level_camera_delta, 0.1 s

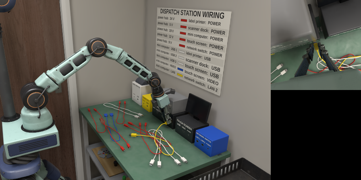R 191 666 1288, 32 93 17, 45 1 -89, 21. Base. Camera 730, 0 35 94, 100 -1 0

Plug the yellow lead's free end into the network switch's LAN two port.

R491486496500499500499
